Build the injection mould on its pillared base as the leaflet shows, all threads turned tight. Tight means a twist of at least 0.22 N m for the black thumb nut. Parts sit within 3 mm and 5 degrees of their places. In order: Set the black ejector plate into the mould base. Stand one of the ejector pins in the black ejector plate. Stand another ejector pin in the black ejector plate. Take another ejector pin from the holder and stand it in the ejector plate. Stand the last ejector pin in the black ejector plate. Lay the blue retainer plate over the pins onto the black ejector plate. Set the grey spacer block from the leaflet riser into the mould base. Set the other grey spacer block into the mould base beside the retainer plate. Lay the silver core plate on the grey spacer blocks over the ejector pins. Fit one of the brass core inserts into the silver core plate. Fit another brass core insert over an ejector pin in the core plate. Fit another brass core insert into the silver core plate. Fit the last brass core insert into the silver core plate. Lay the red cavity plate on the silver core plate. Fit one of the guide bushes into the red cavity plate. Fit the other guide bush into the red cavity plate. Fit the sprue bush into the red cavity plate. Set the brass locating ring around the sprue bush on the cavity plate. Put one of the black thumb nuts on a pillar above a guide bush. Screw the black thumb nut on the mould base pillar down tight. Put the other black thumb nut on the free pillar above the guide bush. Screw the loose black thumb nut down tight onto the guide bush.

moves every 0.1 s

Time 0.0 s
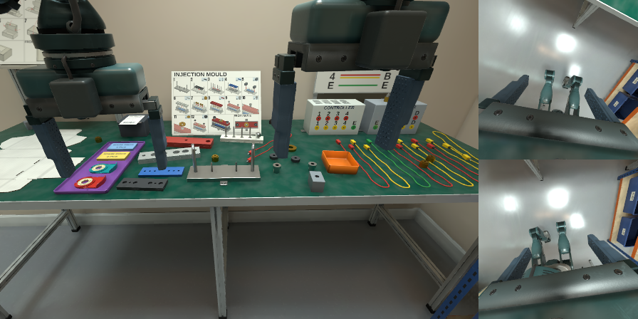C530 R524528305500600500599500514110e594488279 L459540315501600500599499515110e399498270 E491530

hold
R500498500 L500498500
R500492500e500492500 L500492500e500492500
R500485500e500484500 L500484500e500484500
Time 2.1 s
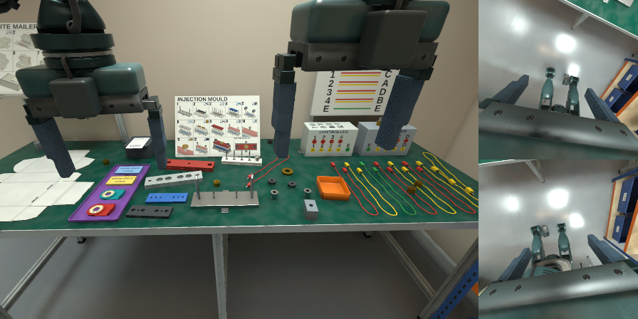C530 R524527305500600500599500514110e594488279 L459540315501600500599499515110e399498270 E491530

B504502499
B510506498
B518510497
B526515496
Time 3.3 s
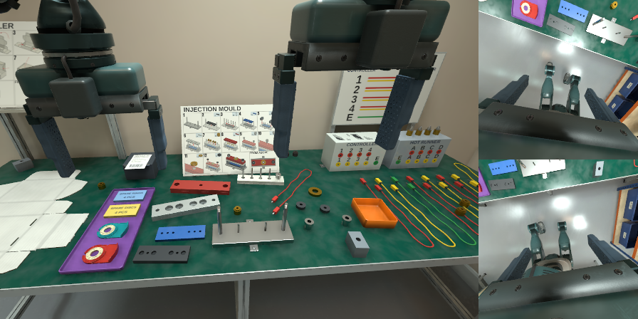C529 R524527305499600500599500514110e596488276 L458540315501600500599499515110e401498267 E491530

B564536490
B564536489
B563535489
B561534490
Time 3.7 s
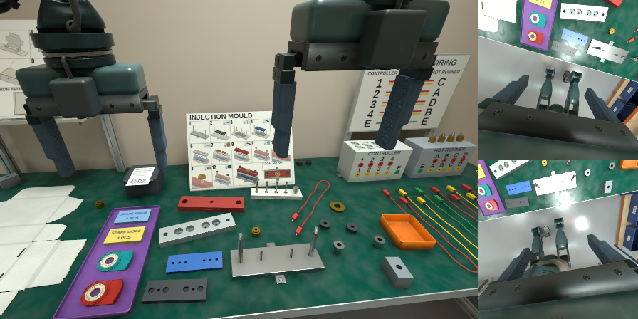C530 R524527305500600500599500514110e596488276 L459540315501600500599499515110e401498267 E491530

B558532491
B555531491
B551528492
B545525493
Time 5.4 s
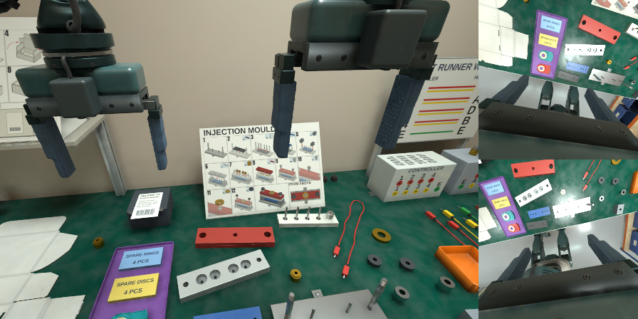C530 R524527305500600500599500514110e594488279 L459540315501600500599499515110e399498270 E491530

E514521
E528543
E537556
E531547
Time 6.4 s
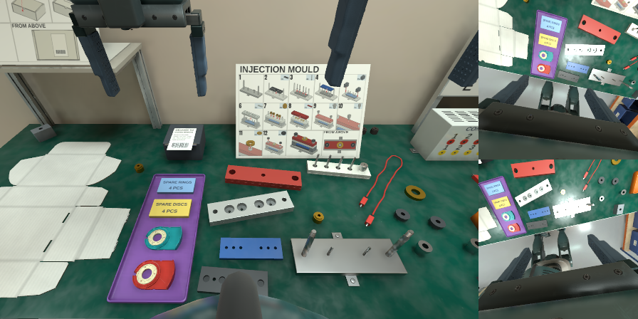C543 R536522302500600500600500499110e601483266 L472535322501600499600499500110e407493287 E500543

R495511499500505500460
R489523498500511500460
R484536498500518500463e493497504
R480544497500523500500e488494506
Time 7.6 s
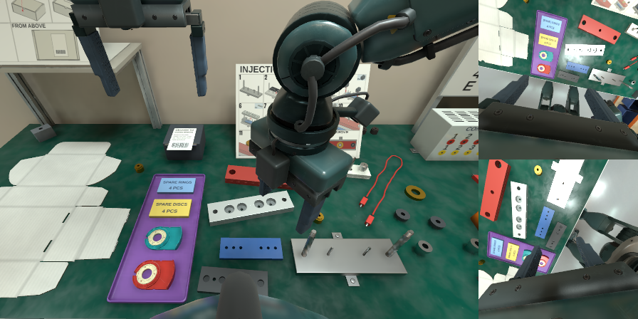C543 R514572298500600500553500415068e573476277 L472535322501600499600499500110e407493287 E500543

R478548497500530500500
R478549497501529500500e441505512
R478549497501528501500e438509509
R478548498501525501500e441516509
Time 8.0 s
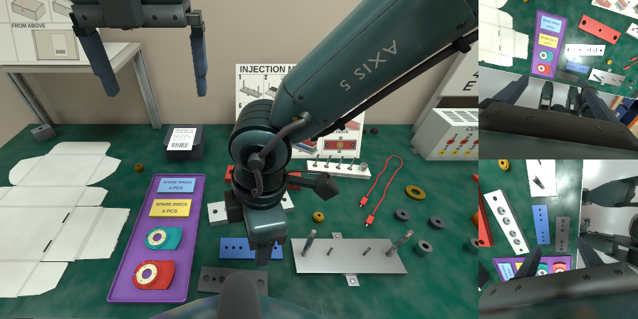C543 R504593297501600500513500401068e549479283 L472535322501600499600499500110e407493287 E500543

R479548498501519501500e451525515
R481547498501512500500e462532520
R486539498500506500500e475529518
R491528499e484522513
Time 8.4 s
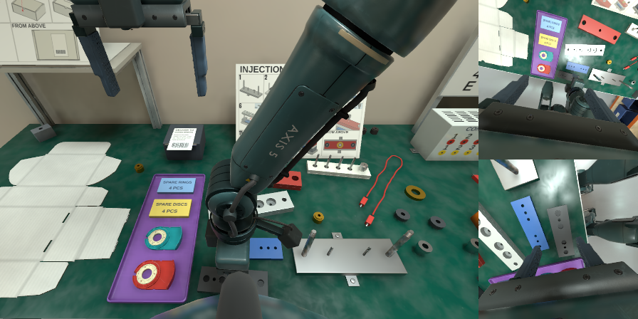C543 R497610296501600500493500400068e533491291 L472535322501600499600499500110e407493287 E500543

R496514500e493511506
Re498503502
hold
hold
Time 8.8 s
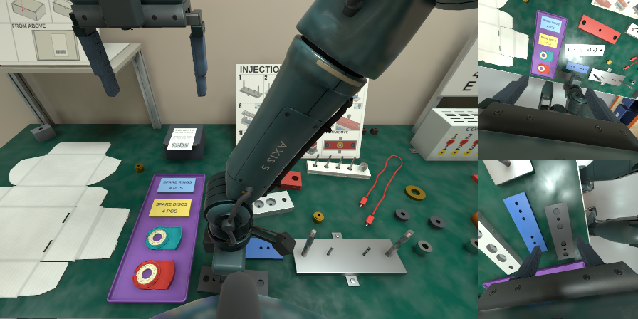C543 R496615296500600500493500400068e531494292 L472535322501600500600499500110e407493287 E500543

R500500500
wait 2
R500510498e495507503
R500521497e490515506
R499528495500501500500e488522509
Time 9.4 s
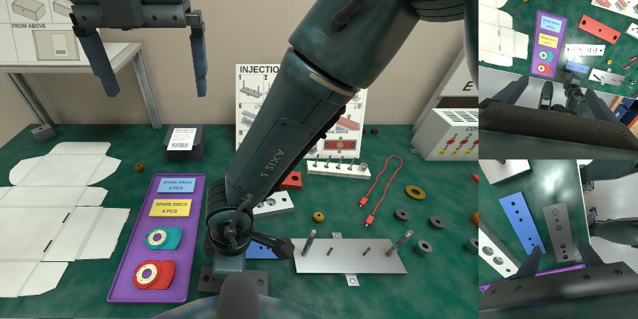C543 R496619295500600500493500400068e529497294 L472535322501600499600499500110e407493287 E500543

R499529495e489523510
R500525497e492522510
R500519499e496517508
R500510500e499510505
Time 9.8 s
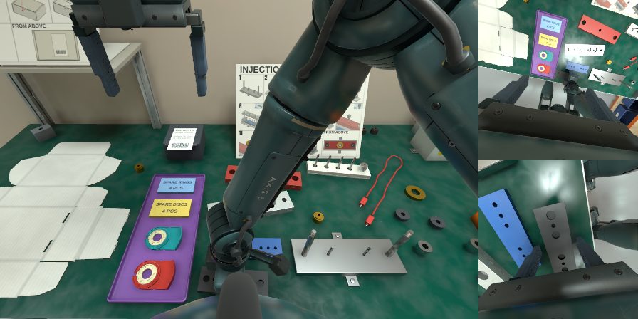C543 R495630293500600500492500400068e526506298 L472535322501600500600499500110e407493287 E500543

Re500503501
hold
R500500500501500500460
R500500500501500500460
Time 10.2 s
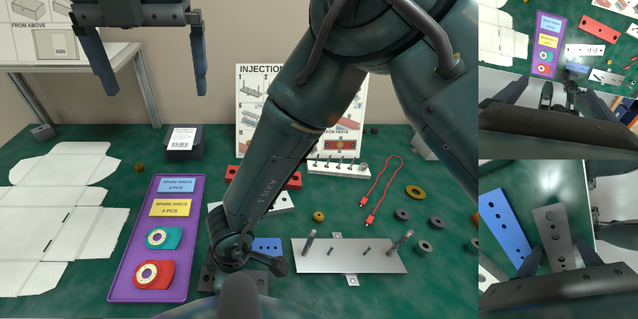C543 R495630293500600500492500400067e525506298 L472535322501600499600499500110e407493287 E500543

R500500500500500500460
R500500500500500500460
R500500500500500500460
R500500500500500500490
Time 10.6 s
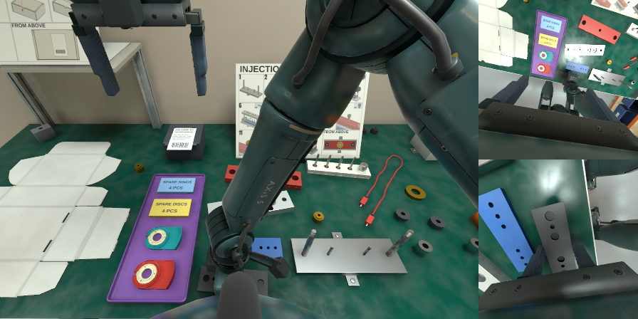C543 R495630293500600500492500400050e525506297 L472535322501600499600499500110e407493287 E500543

R500500500500500500490
R500500500500500500490
hold
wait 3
R500487500e519496507
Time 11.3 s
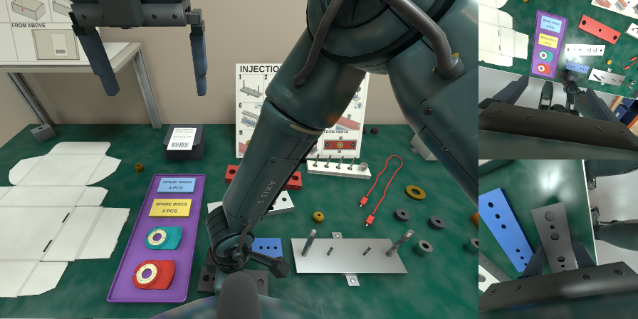C543 R495630293500600500492500400050e525506298 L472535322501600499600499500110e407493287 E500543

R501473500e537492512
R504454502500499501500e557486512
R510440504e562478503
R521436509500499500500
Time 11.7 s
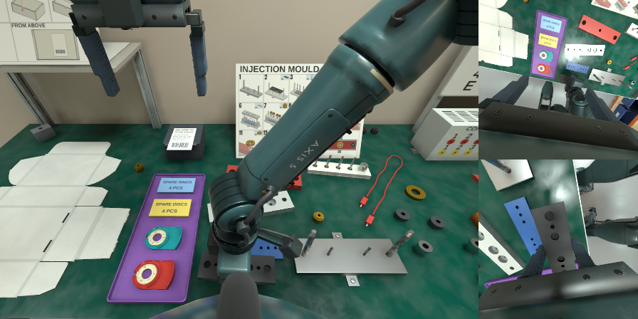C543 R498614294500600500493500400050e545500301 L472535322501600499600499500110e407493287 E500543

R532442513500498500500
R544454518499498500500
R553465522499498500500
R559477525499498500500e575507482
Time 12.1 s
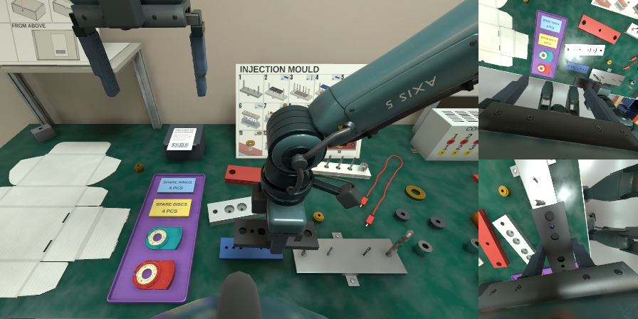C543 R518593303500600500496500400050e573492294 L472535322501600499600499500110e407493287 E500543

R561486526500498500500e581528483
R564494527500498500500e580545481
R564501527500498500500e569549477
R560512525e553546477
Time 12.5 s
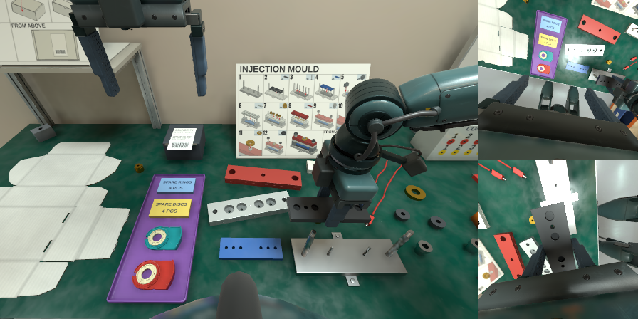C543 R543592314499600500499500400050e605508286 L472535322501600499600499500110e407493287 E500543

R553523523500499499500e538543481
R542536517e523538489
R529543512e513534496
R515540506e506528501
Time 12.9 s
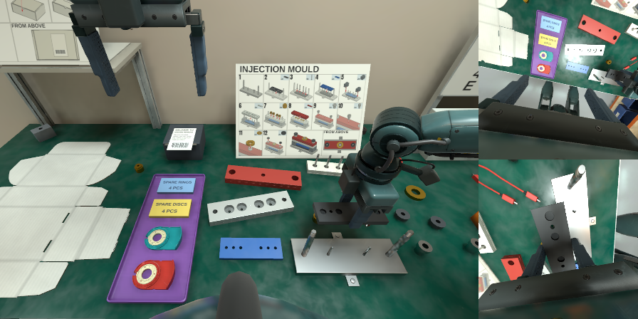C543 R559608321500600500499500400050e617524280 L472535322501600499600499500110e407493287 E500543

R505530503
R500516501
hold
hold
hold
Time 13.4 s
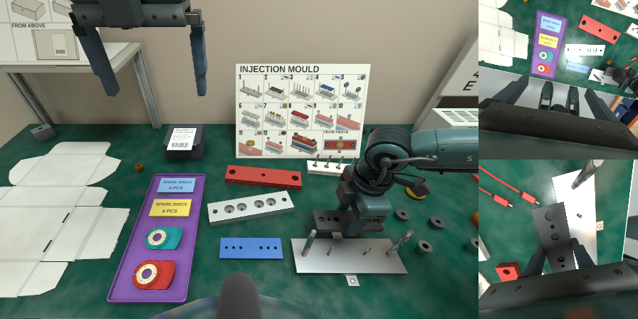C543 R560614321500600500499500400050e617529281 L472535322501600499600499500110e407493287 E500543

hold
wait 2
R499498492
R498499483
R498499473
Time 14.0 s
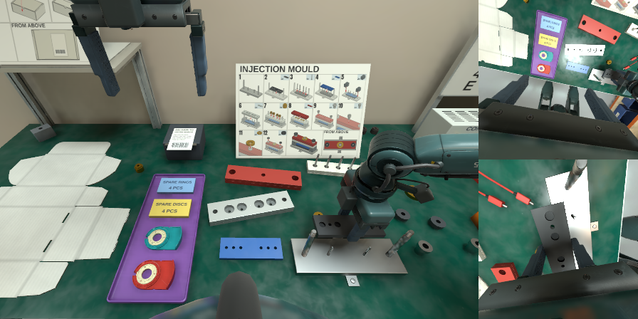C543 R559614318500600501499501400050e618529280 L472535322501600499600499500110e407493287 E500543

R498500470
R499504477499500500500
R500507486
R501507493e504509496
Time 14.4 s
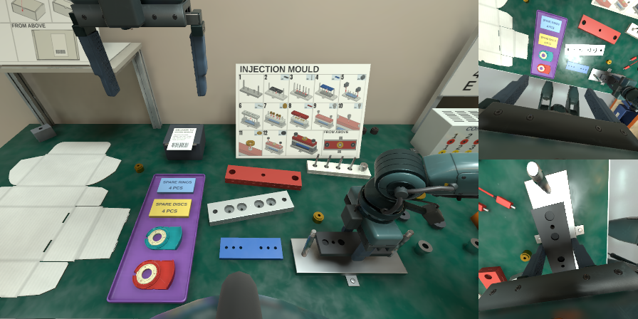C543 R559617308500600500499500400050e621531277 L472535322501600499600499500110e407493287 E500543

R502506496e503511496
R502504499
R500502501
hold
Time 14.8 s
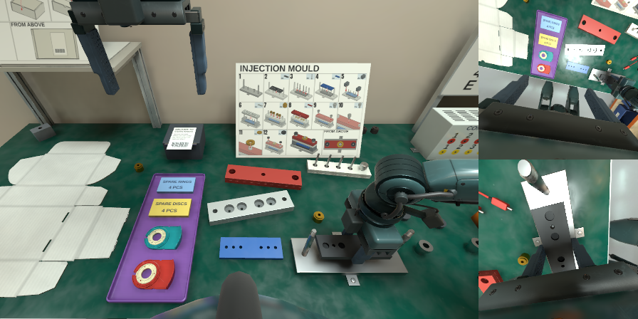C543 R560618308500600500499500400050e622534276 L472535322501600499600499500110e407492287 E500543

hold
hold
R500509500
R500519500
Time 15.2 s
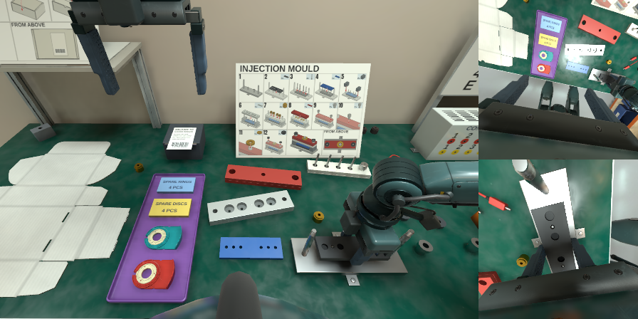C543 R560620308500600500499500400050e621534277 L472535322501600500600499500110e407492287 E500543

R500520500
R500513500
R500505500
R500502500500500500500
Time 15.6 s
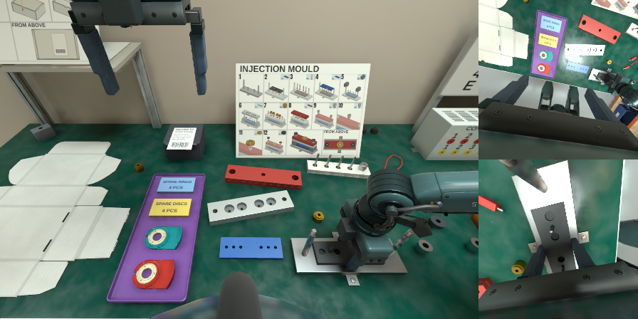C543 R560626308500600500499500400050e620537279 L472535322501600500600499500110e407492287 E500543

hold
hold
R500504499500500500512
hold
hold
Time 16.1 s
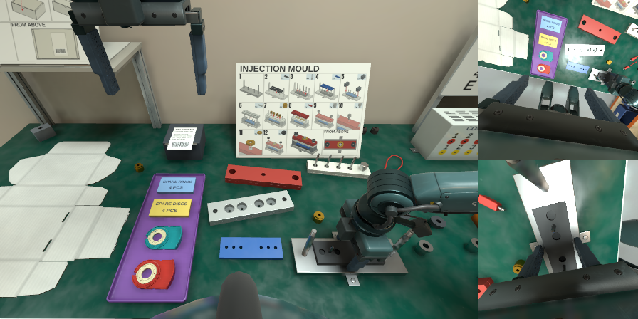C543 R559626308500600501499501400060e620537278 L472535322501600499600499500110e407492287 E500543

hold
R500501497
R500493497
R501482501499501500500
